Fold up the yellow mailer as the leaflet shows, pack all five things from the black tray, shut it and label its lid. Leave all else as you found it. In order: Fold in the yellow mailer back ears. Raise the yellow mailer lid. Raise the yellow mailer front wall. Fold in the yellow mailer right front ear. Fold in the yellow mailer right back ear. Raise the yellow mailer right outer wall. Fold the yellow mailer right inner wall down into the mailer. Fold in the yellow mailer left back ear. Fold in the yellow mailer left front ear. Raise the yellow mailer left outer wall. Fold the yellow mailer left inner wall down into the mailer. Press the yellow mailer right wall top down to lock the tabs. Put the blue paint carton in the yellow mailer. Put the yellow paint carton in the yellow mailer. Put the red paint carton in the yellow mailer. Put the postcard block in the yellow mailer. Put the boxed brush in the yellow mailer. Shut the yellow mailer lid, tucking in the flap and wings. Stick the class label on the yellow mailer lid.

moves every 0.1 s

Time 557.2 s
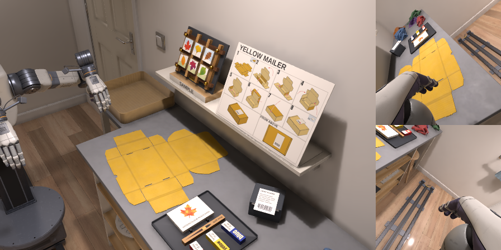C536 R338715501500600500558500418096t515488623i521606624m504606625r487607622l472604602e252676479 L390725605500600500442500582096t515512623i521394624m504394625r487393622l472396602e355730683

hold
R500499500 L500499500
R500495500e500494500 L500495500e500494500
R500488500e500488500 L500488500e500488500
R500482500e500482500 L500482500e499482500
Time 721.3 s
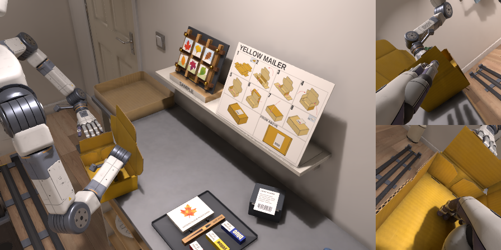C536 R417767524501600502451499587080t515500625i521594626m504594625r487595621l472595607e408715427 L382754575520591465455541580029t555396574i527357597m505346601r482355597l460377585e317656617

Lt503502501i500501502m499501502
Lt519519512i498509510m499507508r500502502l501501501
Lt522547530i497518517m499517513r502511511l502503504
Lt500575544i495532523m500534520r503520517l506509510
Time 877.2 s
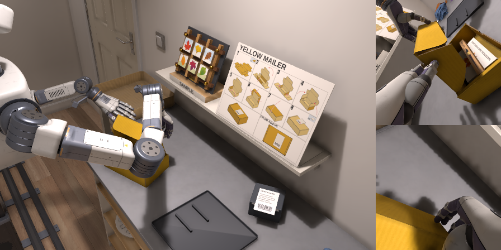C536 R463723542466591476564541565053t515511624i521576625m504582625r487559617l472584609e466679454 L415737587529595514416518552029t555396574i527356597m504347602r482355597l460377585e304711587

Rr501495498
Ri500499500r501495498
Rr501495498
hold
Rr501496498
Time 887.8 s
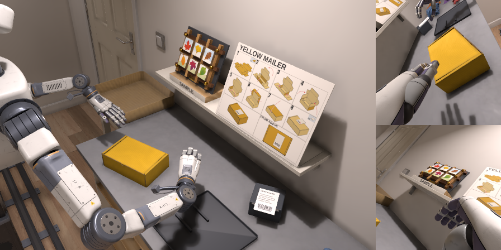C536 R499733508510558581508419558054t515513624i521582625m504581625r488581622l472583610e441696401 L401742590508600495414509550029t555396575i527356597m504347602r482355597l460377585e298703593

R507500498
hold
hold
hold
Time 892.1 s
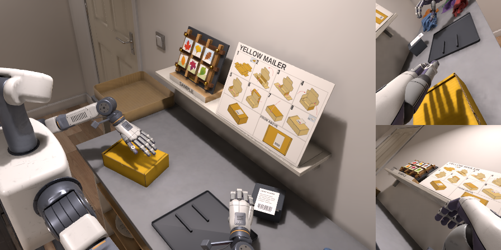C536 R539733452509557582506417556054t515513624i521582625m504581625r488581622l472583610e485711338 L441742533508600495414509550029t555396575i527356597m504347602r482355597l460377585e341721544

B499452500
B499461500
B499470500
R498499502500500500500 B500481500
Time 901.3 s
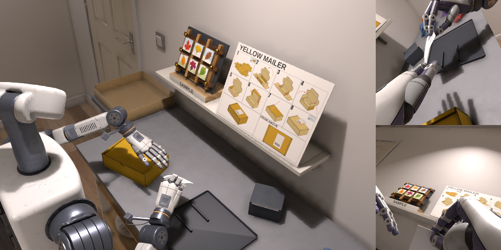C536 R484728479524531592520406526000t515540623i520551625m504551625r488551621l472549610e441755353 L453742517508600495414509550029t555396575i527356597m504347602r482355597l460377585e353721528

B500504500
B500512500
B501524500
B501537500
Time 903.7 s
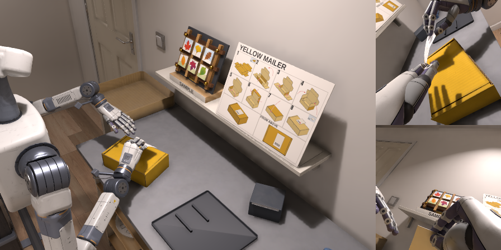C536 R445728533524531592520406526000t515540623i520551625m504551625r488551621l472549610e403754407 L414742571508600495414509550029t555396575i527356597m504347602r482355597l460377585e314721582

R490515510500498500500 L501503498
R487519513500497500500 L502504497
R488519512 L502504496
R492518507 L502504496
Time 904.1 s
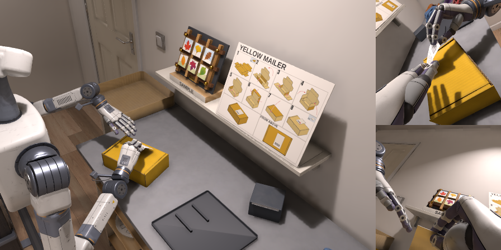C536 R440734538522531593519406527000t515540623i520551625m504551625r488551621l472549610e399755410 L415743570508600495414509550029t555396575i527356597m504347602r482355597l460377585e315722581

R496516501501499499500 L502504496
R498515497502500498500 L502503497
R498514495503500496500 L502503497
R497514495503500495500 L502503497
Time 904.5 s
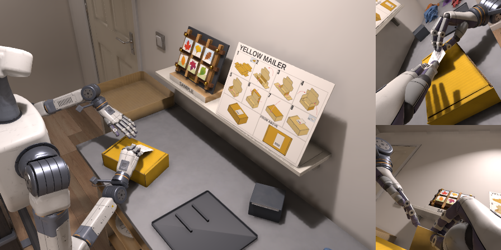C536 R439740537522528594517405524000t515540623i520551625m504551625r488552621l472549610e396755411 L415744569508600495414509550029t555396575i527356597m504347602r482355597l460377585e315723581

R496514495503500494500 L502504496
R496513495501501493500 L502504496
R497510496499500493500 L504505495
R498505498499500495500 L512509491
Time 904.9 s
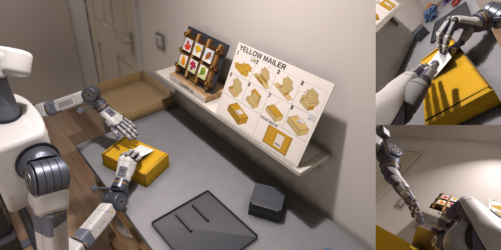C536 R438745535525524594508403523000t515540623i520551625m504551625r488551621l472549610e393755410 L416746567508600495414509550029t555396575i527356597m504347602r482355597l460377585e316724580

R500502499 L521515487
L524519485
L521520486
L513520491
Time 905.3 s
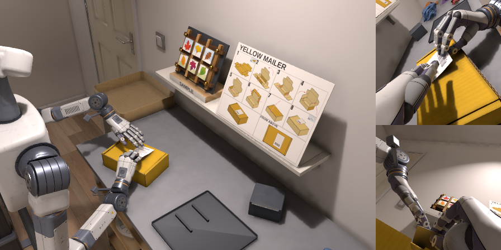C536 R438746535525524594506403523000t515540623i520551625m504551625r488551621l472549610e393755410 L424753562507600495414509550029t555396575i527356597m504347602r482355597l460377585e323729577

L505519497
L500516500
R500500501 L499513501
L500511500
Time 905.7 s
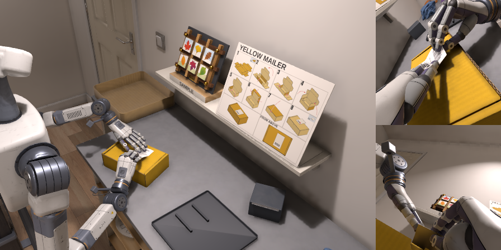C536 R438746535525524594506403523000t514540623i520551625m504551625r488551621l472549610e393755410 L426759561508600495414510550030t555396575i527356596m505345600r482355597l460377585e324731575

L500511500
R501500502 L500510500i500502502
Li500503503m499504505
Li500503504
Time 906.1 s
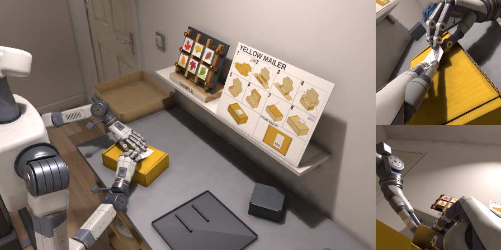C536 R438745535525524594506403523000t514539624i520551625m504550625r488551621l472549610e394755410 L426760561511599494414512549032t555396575i527355594m505343598r482354596l460377585e322732575

L499506500502500504500m499505506r500501502
Lm499506507
Li500504504m499507508r500502502
Rt501504499i500496499m500499500 Li500505505r500501501
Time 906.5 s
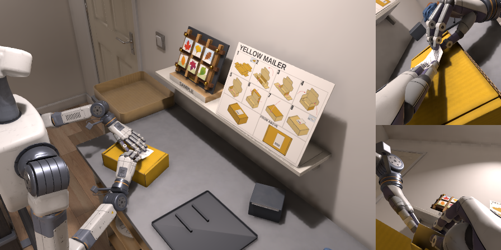C536 R438745535525524594506403523000t514539624i520551625m504550625r488551621l472549610e394755410 L426760561511599494414513549032t555396575i526355595m504344598r482354597l460377585e322732574

Rt499500500i500499500m500500501 Li501504505m499508509
Rt500498500i500502500m500502500r500502500l500502500 Li501504505r501502502
Rt500496500i500506501m500505500r500505500l500505500 L499506501m500508509
Rt500494500i500510500m500510500r500509500l500511500 Lm500509510
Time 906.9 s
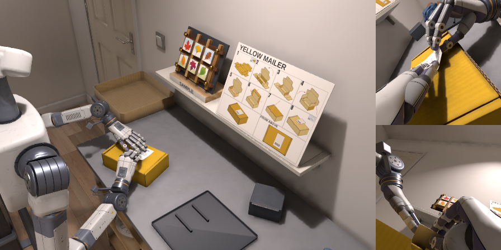C536 R438746535525524594506403523002t514536624i520554626m504552625r488553621l472551609e394755410 L426760561511599494414513549031t555396575i527356596m504345599r482355597l460377585e322732574

Rt501493500i500508499m500509500r500508501l500514501 Li500504504
Rt501494500i500504499l500509500 Li500504504m499509510r500502502
Rt501494500 Lm499510510
R500502500 Lm499510511r500502502
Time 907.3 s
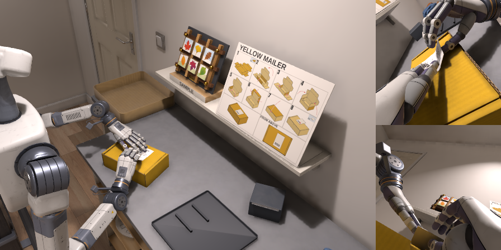C536 R438745535525524594506403523016t515531624i520562625m504561625r488561621l472563610e394755411 L426760561511599494414513549030t555396575i527357597m505345600r483355597l460377585e322732574

R500502499 Lr500502503
R499503498 Lm499510511r500502503
R499503497t501496501 Lr500502502
R498503496
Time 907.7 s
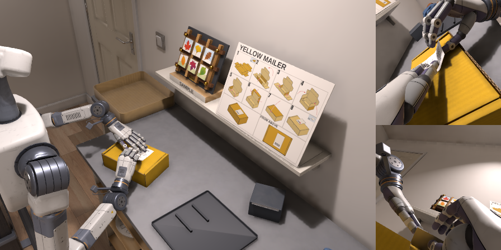C536 R437745535525524594506403523017t515529624i520562625m504561625r488561621l472563610e394755410 L426760561512599494414513550030t555396575i527357597m505345601r483356598l460377585e322732574

hold
R498503497 Li499502503
R498503497t502498500
R498502496 Lm499511511r500502502
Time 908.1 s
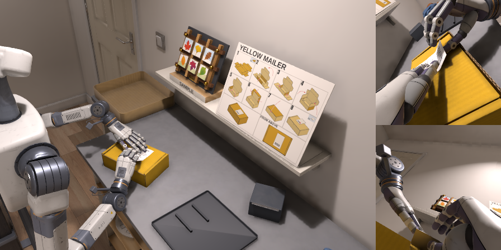C536 R437745534525524594506403523018t514528625i520562625m504561625r488561621l472563610e393754409 L426760561512599494414513550030t555396575i527357598m505345601r483356598l460377585e322732574

R498502496t502499500 Li500502502
R498502496 Li499503503
R498502496 Lm499512511r499502503
R498502496t502499500 Li499502501
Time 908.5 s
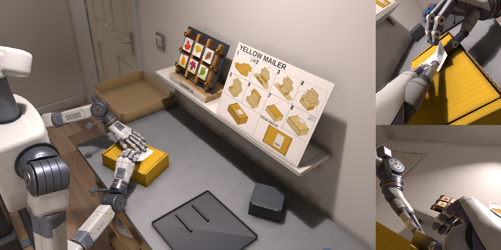C536 R436745533525524594506403523017t516529624i520562625m504561625r488561621l472563610e392754408 L426760561512599494414513550029t555396575i526358598m504346601r482356598l460377585e322732574

R498502496t501499500 Li500501501m499512511r500501502
R497502496t500499500 Lm499512512r500500501
R497502495
R496501493 Li500501501r500503503
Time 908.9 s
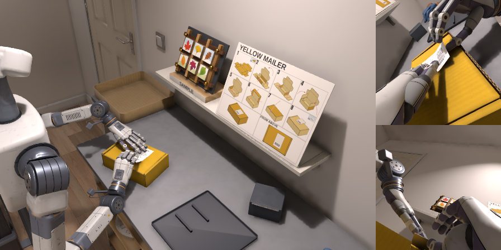C536 R435745531525524594506403523016t516531624i520562625m504561625r488561621l472563610e391754406 L426760561512599494414513550029t555396575i527357597m504346601r482355598l460377585e322732574

R493500489t499497501 Lr500501500
R491500486
R490499485t499503500 Lm499512512r500499498
R492499488
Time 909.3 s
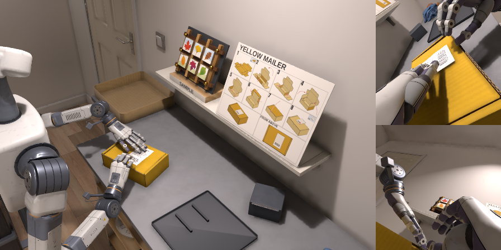C536 R431745526525524594506403523018t515528625i520562625m504561625r488561621l472563610e387752401 L426760561512599495414513550029t555396575i527358598m504346601r482356599l460377585e322732574

Li500499500r500499498
Lr500499497
Lr500499497
Li500499499m499513513r500499497
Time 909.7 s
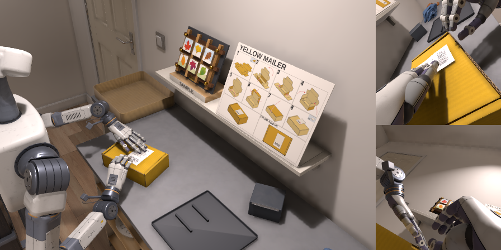C536 R430745524525524594506403523015t515532624i520562625m504561625r488561621l472563610e386751400 L426760561512599495414513550030t555396575i527356597m504346601r482356599l460377585e322732574

Li500500499r500499497
Li500499498r500499496
R501501501 Li500500499r500499495
Li500500501m499514513r500499495
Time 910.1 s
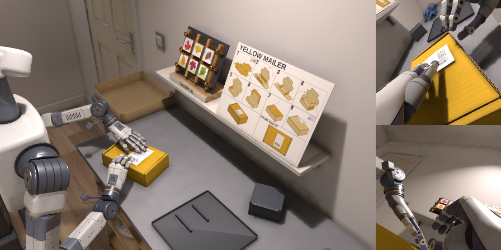C536 R430745524525524594506403523015t515532624i520562625m504561625r488561621l472563610e386751400 L426760561512599494414513550030t555396575i527356596m504346601r482355596l460377585e322732574

R501501501 Li500501501r500500499
Lm499515514r500501503
Li500500499r500501503
Li500500501r500501503
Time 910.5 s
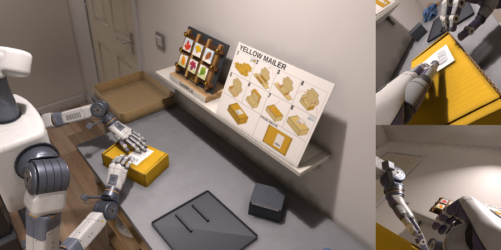C536 R430745524525524594506403523015t515532624i520562625m504561625r488561621l472563610e386751400 L426760561512599494414513550030t555396575i527356596m504346601r482355597l460377585e322732574

R502499499t500494500i501506500m500507500r500507500l501507500 L498506502
R506492488498500501500t500482500i501518500m500517500r500517500l500515500 L498498501i500501501m499515515r500500501
R512485476496500501500t500479500i500521500m500522500r500522500l500517500 L498490500
R520482472496500501500t500484500i500516500m500515500l501513500 L495486496
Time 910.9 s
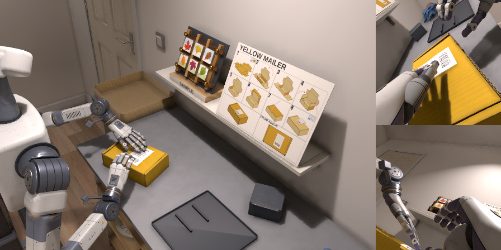C536 R433741518525527593507404526051t515514625i521580625m504580625r487580622l472579610e389749394 L426757561510599495414511550025t555396575i526359600m503353609r482355598l460377585e323731575

R527484474496500501500m500508500 L492487491i500501500m500513511
R532485478497500501500l500505499 L487492483i500497496m501508506
R535486480497500501500l500504499 L483496476m501503502
R536486480497500501500 L481499472m501499499
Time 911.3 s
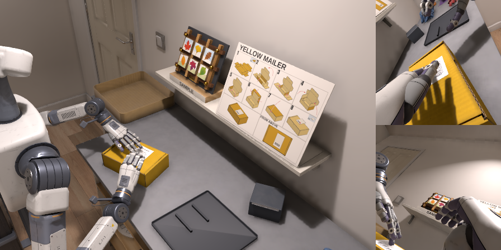C536 R446736510524532592508405531060t515509625i521584625m504584625r487585621l473586609e400746384 L420754554508600496414509550020t555396575i526359601m504362616r482355598l460377585e320730576

R533488481497500501500 L482501473m501493494
R522491487 L488508482i500501500m500489491
R509497495499501500500 L495515493i501497496m500490491
L499520500m500492492
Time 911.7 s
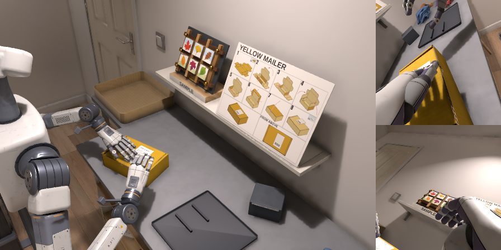C536 R454733505524534591509406533060t515509625i521584625m504584625r487585621l473587609e409742379 L416758548508600496414509550026t555396575i526360602m504350606r482355598l460377585e315731573

L500519501m500495494e497507492
L500514500i500497496
L501508500i500498497
L501497500r500501501
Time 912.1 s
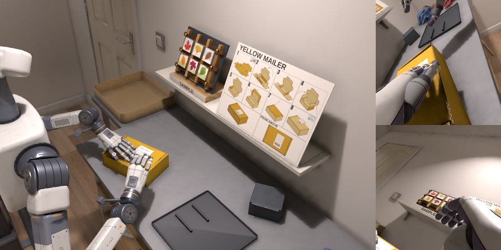C536 R453733505525534591509406533060t515509625i521584625m504584625r487585621l473587609e408742379 L416760548510599495414512549030t555396575i526357598m504344599r482354597l460377585e313733571

L499486501
L494477508m500503504
L488474516i500500499m500501502
L479476528m500500501
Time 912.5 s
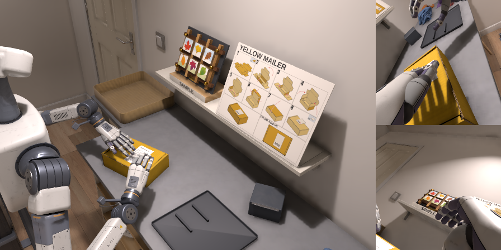C536 R454733505525534591509406533060t515509625i521584625m504584625r487585621l473587609e408742379 L413752552508600496414509550028t555396575i526359601m504347602r482355598l460377585e313729575

L472478536i500500499
L468479542i500499499m500499499
L469479542i501496495m500500499e467467509
L469479542e470468506
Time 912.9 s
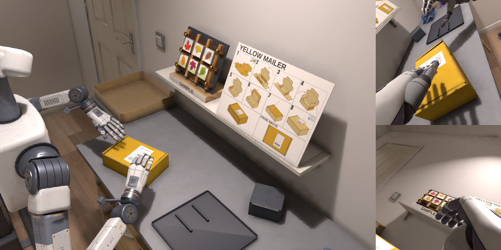C536 R453733505525534591509406533060t515509625i521584625m504584625r487585621l473587609e408742379 L401743568508600496414509550028t555396575i526360601m504347602r482355598l460377585e300717580

L469479541e472469504
L469479541e474469502
L470480539
L480487526
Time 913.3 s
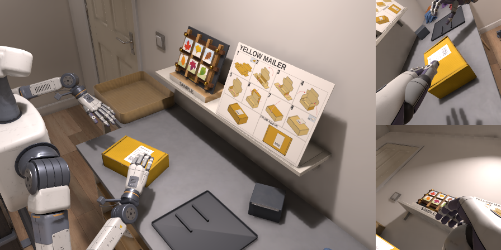C536 R453733505525534591509406533060t515509625i521584625m504584625r487585621l473587609e408742379 L389735584508600496414509550028t555396575i527359601m504346601r482355598l460377585e290705581

L492495510
R501500500
hold
hold
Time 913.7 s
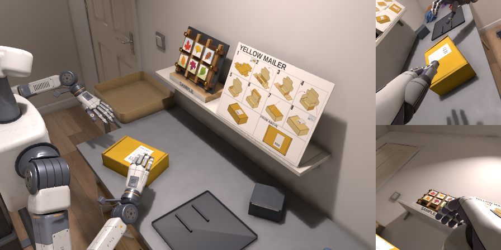C536 R454733505525534591509406533060t515509625i521584625m504584625r487585621l473587609e408742379 L389735585508600496414509550028t555396575i527359601m504346601r482355598l460377585e289703581

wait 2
R499500499 L499501499
hold
L499500500
hold
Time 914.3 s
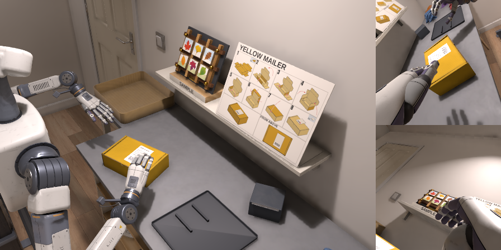C536 R453733505525534591509406533060t515509625i521584625m504584625r487585621l473587609e408742379 L388735584508600496414509550028t555396575i527359601m504346601r482355598l460377585e288703581

hold
hold
hold
hold
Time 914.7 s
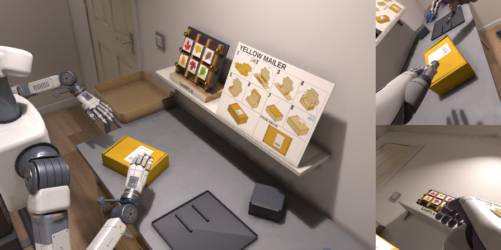C536 R453733505525534591509406533060t515509625i521584625m504584625r487585621l473587609e408742379 L388735585508600496414509550028t555396575i527359601m504346601r482355598l460377585e288703581

hold
hold
hold
hold
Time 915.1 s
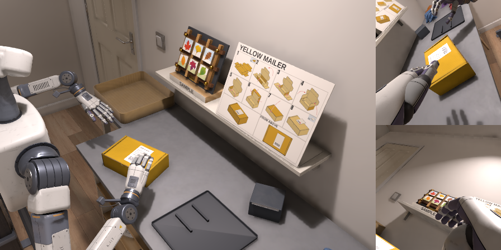C536 R453733505525534591509406533060t515509625i521584625m504584625r487585621l473587609e408742379 L388735585508600496414509550028t555396575i527359601m504346601r482355598l460377585e288703581

done
